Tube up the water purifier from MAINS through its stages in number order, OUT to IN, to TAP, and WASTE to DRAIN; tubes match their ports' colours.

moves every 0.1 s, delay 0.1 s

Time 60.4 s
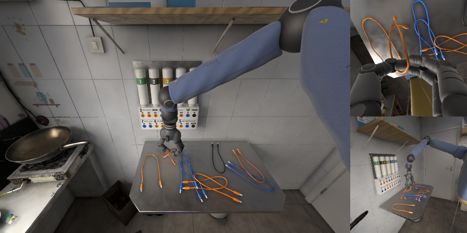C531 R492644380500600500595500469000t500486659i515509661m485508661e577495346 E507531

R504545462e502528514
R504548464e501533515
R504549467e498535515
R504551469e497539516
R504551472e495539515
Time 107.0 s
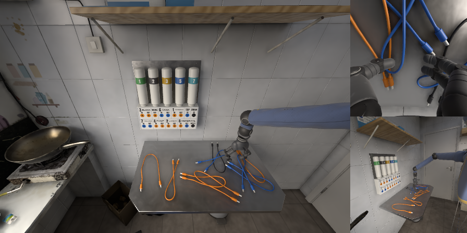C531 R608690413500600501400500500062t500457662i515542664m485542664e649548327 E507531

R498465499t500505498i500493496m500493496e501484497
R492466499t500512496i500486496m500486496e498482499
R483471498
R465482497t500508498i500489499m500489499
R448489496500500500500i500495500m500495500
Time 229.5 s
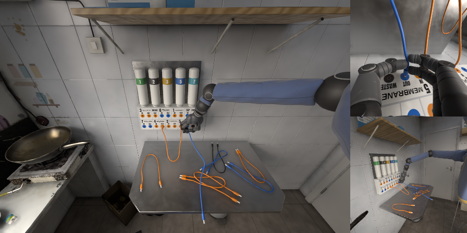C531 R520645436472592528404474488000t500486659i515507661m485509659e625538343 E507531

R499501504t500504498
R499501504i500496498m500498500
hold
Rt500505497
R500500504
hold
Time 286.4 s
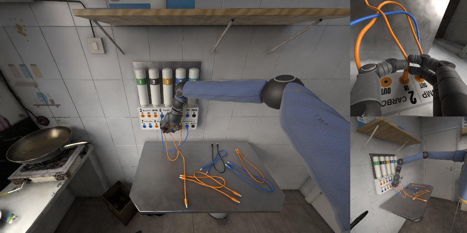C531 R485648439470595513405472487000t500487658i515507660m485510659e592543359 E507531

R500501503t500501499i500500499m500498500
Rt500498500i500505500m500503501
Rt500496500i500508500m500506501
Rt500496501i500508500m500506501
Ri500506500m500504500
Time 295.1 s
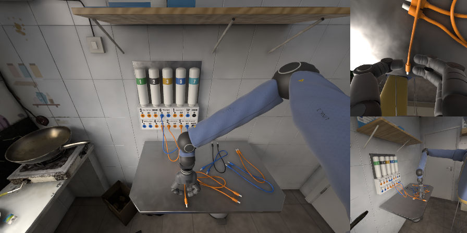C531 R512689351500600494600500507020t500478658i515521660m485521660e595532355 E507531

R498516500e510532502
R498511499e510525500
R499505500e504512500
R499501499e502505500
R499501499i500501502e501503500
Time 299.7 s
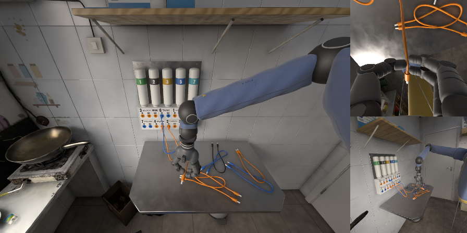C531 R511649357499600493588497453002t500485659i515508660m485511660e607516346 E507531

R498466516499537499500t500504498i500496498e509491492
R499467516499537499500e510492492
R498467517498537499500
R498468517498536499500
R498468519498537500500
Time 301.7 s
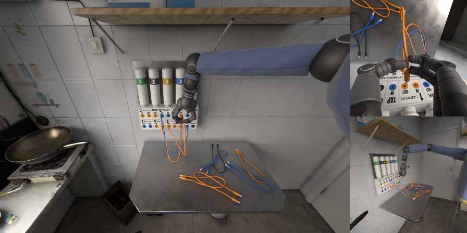C531 R509614420484598510401484501002t500485658i515508660m485511660e609514344 E507531

R496515525
R498511515
R498506509
R498502504t500503499i500497499m500498499
Rt500502499i500498499
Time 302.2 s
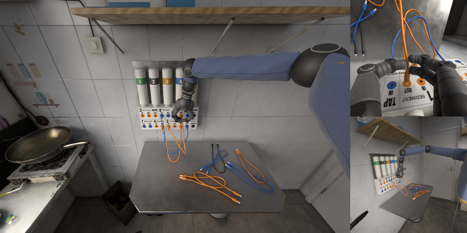C531 R508621431485598510401484505002t500485658i515508660m485511660e602520349 E507531

hold
hold
hold
hold
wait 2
R499501501501498500500
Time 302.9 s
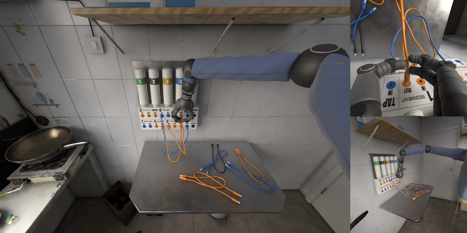C531 R508621431485598511401484505002t500485659i515508660m485511660e602520349 E507531

R500504503501497500500
R501506504501496500500
R501505504501496500500
R500502502
hold
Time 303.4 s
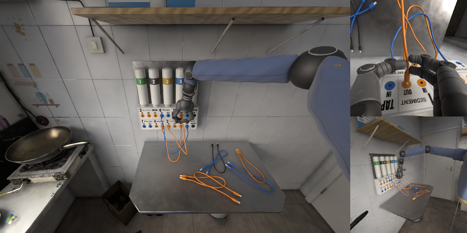C531 R509624433484598511401484499002t500485659i515508660m485511660e602522350 E507531

hold
hold
R499499499
hold
hold
hold
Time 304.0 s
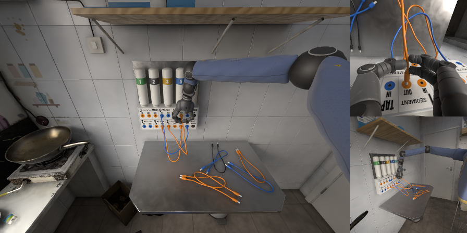C531 R509624433484598512401484499002t500485659i515508660m485511660e602522350 E507531

hold
hold
hold
R499498500
hold
R498499501
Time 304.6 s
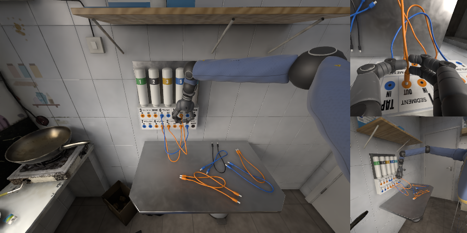C531 R509624433484598512401484499002t500485659i515508660m485511660e602522350 E507531

R498501502
R498501502
R499501502
R499500502
R499500502
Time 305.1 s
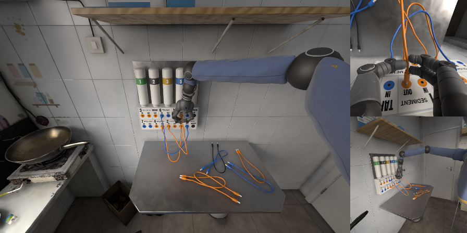C531 R508625435484598512401484499002t500485659i515508660m485511660e601522350 E507531

R499498502
R499497502i500497499
R499496502t500503499
R499495502
Rt500504498i500497498m500497499
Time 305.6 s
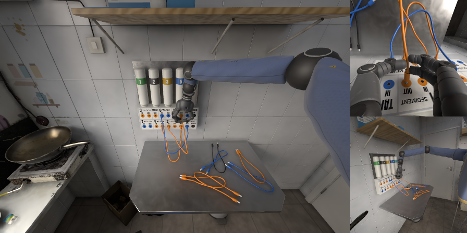C531 R508624436484598512401484499002t500485659i515508661m485511660e600522351 E507531

Ri500496498
Rt500504498
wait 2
R499499503
R500500504
R500498505
R499496504e493498502
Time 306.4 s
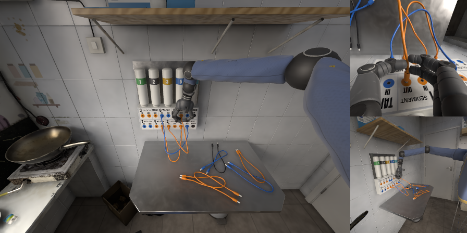C531 R508624437484598512401484499001t500485659i515507660m485511660e600522351 E507531

R499497504
R499500505
R499500506m500496498
R499498506
R499497504t500502499i500500499m500498499
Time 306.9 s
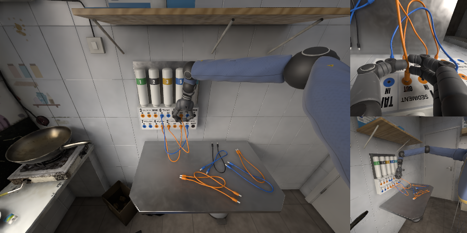C531 R509624438484598512401484499001t500485658i515507660m485511660e599522352 E507531

R499498502500499499500t500499499i500506499m500502499
R500498501504495494500t500497500i500509500m500504500
R500497499509490488500i500508500m500504500
R499497496512485484500i500506500m500503500
R500496495512482482500i500502500
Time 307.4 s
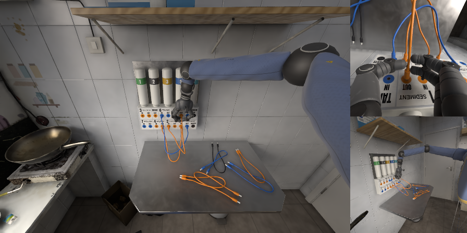C531 R509624438491598517401493491009t500483658i515515660m485515660e595518351 E507531

R501498497509480483500e478479498
R501498499506478485500i500499500
R500499500503481489500
R501500500501486492500
R500500500500492496500
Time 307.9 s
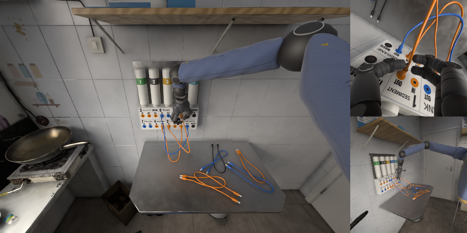C531 R510623438508594532413522457012t500482658i515517660m485517660e587508350 E507531

Ri500498500
R499498499
hold
hold
Ri500498499
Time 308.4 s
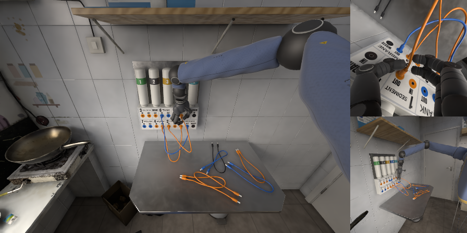C531 R511624438509594532417525451012t500482658i515517661m485517660e586507349 E507531

hold
Ri500497499
hold
Rt500505500i500494500m500495500
R498498499
R497498500i500495500m500495500
R498499504t500504500i500499499m500495500
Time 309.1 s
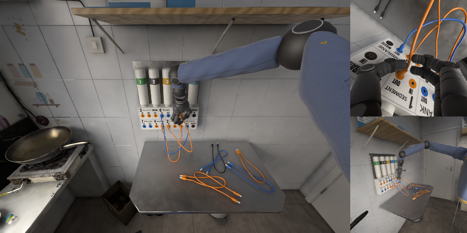C531 R510624438509594532417525451005t500486659i515514661m485513660e586507349 E507531

R498499507m500495500
R498499508t500504500m500495500
R498498508t500500499m500499499
R499499509t500507495i500490496m500492495
R500499510t500514490i500484492m500486491
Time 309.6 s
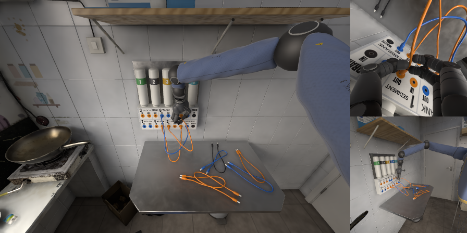C531 R510623440509594532417525451001t500489659i515516661m485510661e584508351 E507531

R500500510t500518488i500482490m500482489
R500500509i500485492
R500500508
R500500508t500515490
R500500508
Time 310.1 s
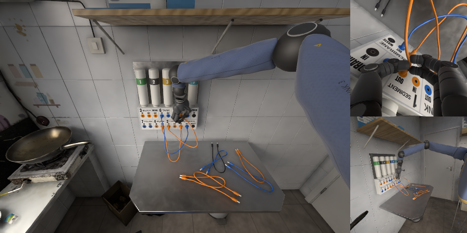C531 R511623443509594533417525451000t500492656i515510658m485512660e584508352 E507531

hold
hold
hold
hold
R499499502
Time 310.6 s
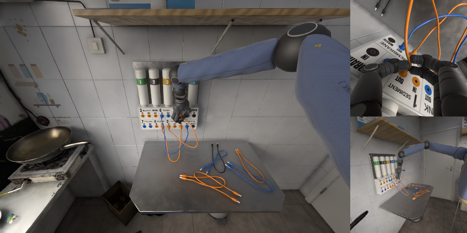C531 R511623443509594533417526451000t500492656i515510658m485512660e584508352 E507531

R498499497
R498499496t500508493i500492495m500487493e498497499
Rt500496500i500502500m500500498e497498500
R499498497500500499500t500487502i500509502m500509500
Rt500487503i500511502m500511501
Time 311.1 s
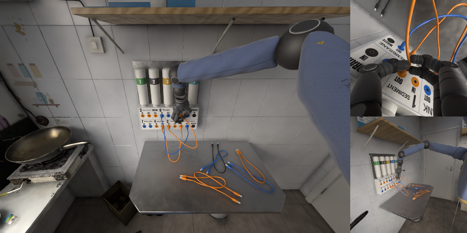C531 R511623441510594533417526451004t500487657i515514659m485512659e584507350 E507531

R499498499500500500500t500489502i500509501
Rt500496501m500504501
Rm500501500
R499497498t500501500i500499500
R499486490i500498500
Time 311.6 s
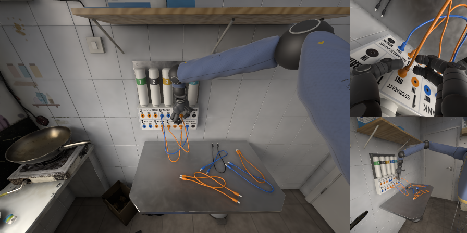C531 R511623441510594533417526451022t500477659i515523660m485521660e584507349 E507531

R500475478
R503469463
R508472452500499500500i500499500
R519480447498492500500e541482477
R528489447497484500500e555488472
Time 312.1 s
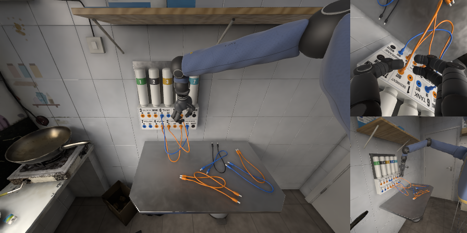C531 R514611424509594534418526449020t500478659i515521660m485521660e593498343 E507531

R534496450495474501500e566498469
R537501454493467501500e571505467
R538503457493464500500e566508466
R536503458493464500500e559510465
R535504458493464499500e552510466
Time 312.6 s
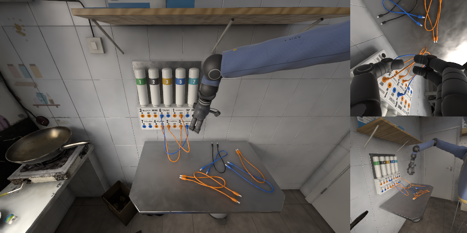C531 R532610400492596526455520413020t500478659i515521660m485521660e625495326 E507531

R535507458493463498500e545509468
R534514461493464498500e535510475
R531523464494464497500e527512482
R524536473495464496500e513514497
R515546482495464496500e498516512
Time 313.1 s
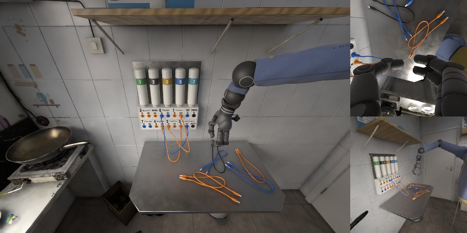C531 R549619379484598508520511403020t500478659i515520660m485521660e646499311 E507531

R506551492495464495500e486516524
R501554497497465495500e478516530
R499556502498470495500
R499557506499476496500
R499554515500485498500
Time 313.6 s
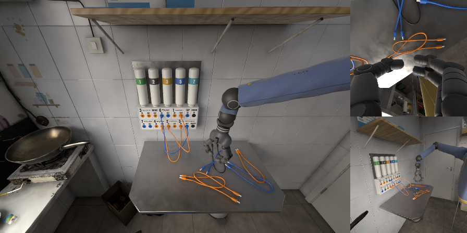C531 R553651377493600493576500435020t500478659i515520660m485521660e636510327 E507531

R500546524
R500533526501499499500e491531519
R499520521e497530513
R498508511e502520506
R498501503
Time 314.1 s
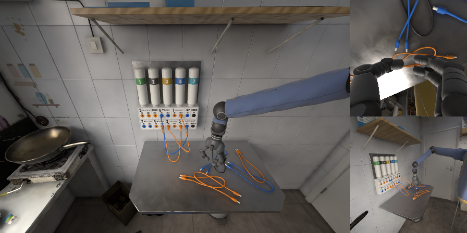C531 R553668387495600492579499439020t500478659i515520660m485521660e631523335 E507531

hold
hold
hold
hold
R502511503e504516502
R504524507500499500500e508533504
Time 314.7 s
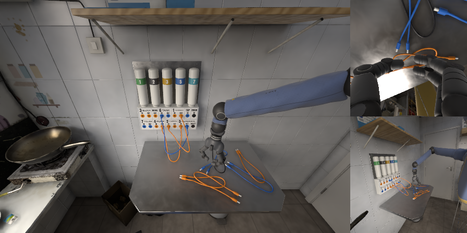C531 R553668388495600493579500439020t500478659i515520660m485521660e631525336 E507531

R506533508500498500500e506539506
R506535509e501532507
R505535507501499500500e497525507
R503532505501499500500e497522506
R502525503e497519505
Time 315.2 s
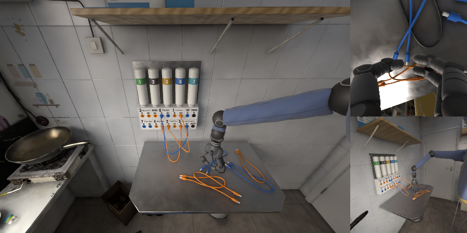C531 R556685392495600493580500440020t500478659i515520660m485521660e632540339 E507531

R500519501e497514504
R499514499
R499509499
R499504499
R499503499
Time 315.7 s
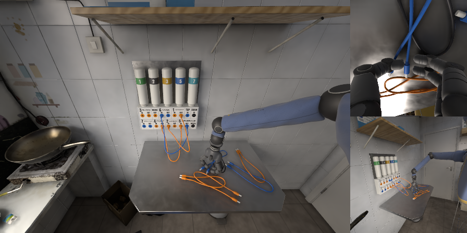C531 R557695393495600494581501441018t500480657i515520660m485521660e631546341 E507531

R500502502t500498502
R501502505
R502502506t500497502
R502501506
R502500505
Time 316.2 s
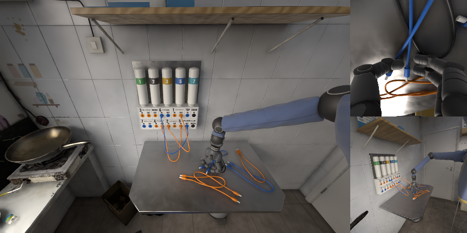C531 R558695395494600494581501441019t500479658i515520660m485521660e630547341 E507531

R501500504t500498502
R501501502
R500503501
Rt500499501
R500502500499500500500
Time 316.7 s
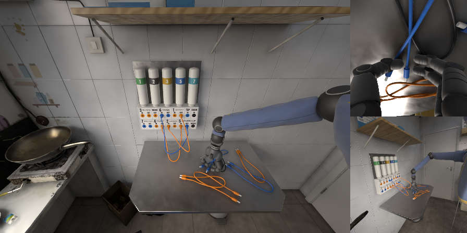C531 R558696398494600494581501441020t500477659i515520660m485521660e630547342 E507531

hold
hold
hold
R500501499t500500501
R500500499t500504501i500496501m500496500
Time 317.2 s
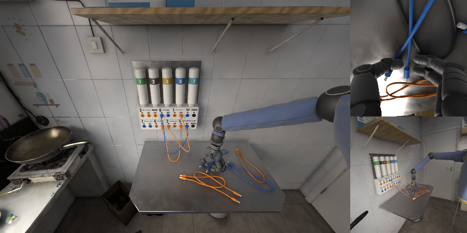C531 R559696398494600493581501441020t500477659i515520660m485521660e630547342 E507531

Rt500505500m500495500
Rt500505500i500495500m500495500
Rt500504500i500494500m500495500
Rt500503500m500495500
Rt500504500i500495500m500495500
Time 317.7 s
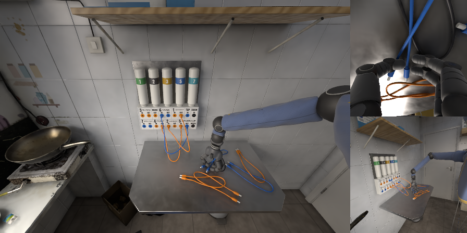C531 R559695398494600493581501441010t500482659i515516660m485515660e630547342 E507531

Rt500504500i500494500m500495500
Rt500504500m500495500
Rt500505500i500494500m500500499
Rt500500499i500494499
Rt500501499i500498499m500499500
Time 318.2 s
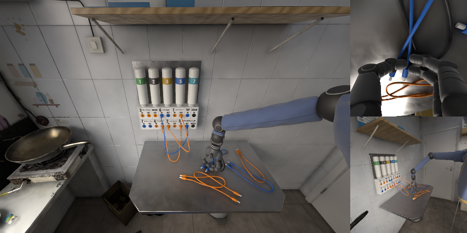C531 R559695398494600493581501441002t500486660i515510661m485510661e630547342 E507531

Rt500503498i500498498m500496499
R499500499t500505498i500497498m500495499
R499496499i500497498
R499490499
R499483499t500505497m500496498
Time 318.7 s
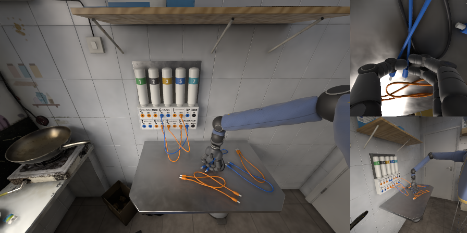C531 R559695397494600493581500441001t500486659i515509660m485510660e630547342 E507531

R499477499
R499475499
R499476499
R499485499
R499494499
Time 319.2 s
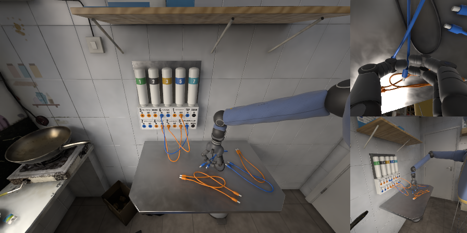C531 R559684397494600493581501441001t500486659i515509660m485510660e632540339 E507531

hold
hold
hold
hold
hold
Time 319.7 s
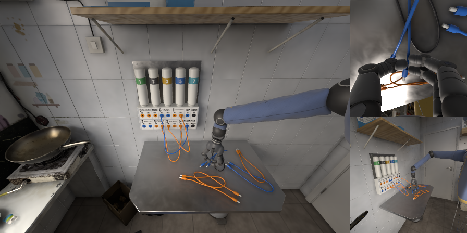C531 R559683397494600493581500441001t500486659i515509660m485510660e632540339 E507531

hold
hold
hold
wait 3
R499496499
R499482499e500489498
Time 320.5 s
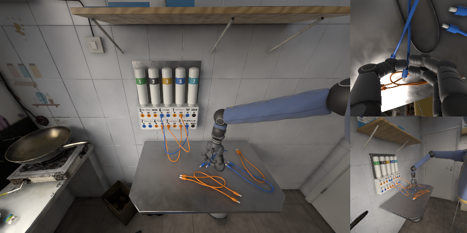C531 R559683397494600493581500441001t500486659i515509660m485510660e632540339 E507531

R498464498
R495448491500501500500
R492441483500503499500
R492438479500507499500e508467484
R490437477499511499500e508467483
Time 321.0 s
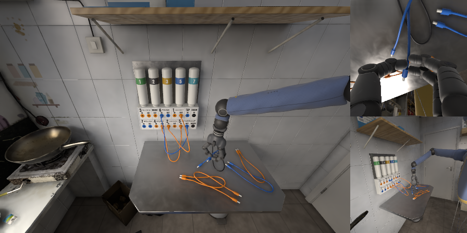C531 R557664394494600494579501439000t500486659i515509660m485509660e635528334 E507531

R489437476498515500500e508470482
R488438476498518500500e509472481
R489438476498521499500e508473481
R489437475498522499500e508474480
R488437474499523500500e509475478
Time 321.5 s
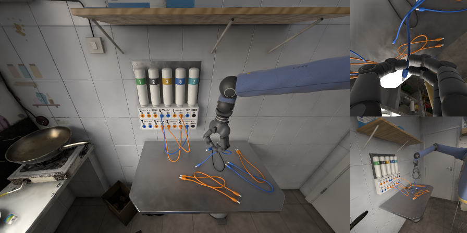C531 R552631382493600495559500419000t500486659i515509660m485509660e640511323 E507531

R488438474501523501500e510475475
R489438474505523501500e514476471
R488438473509522502500e515477468
R483440474511522503500e513476468
R476444477511522504500e504476475
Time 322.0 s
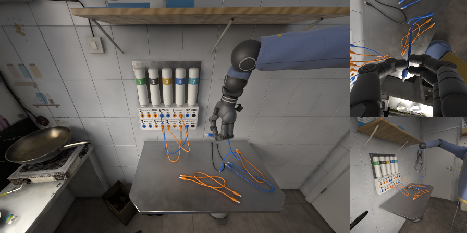C531 R546598369491599506521508403000t500486659i515509660m485509660e647496308 E507531

R460458485508522505500e488478495
R446475494504521506500e471482515
R438494507499521506500e460490532
R438506517497521507500e456499539
R442514527496522507500e456508542
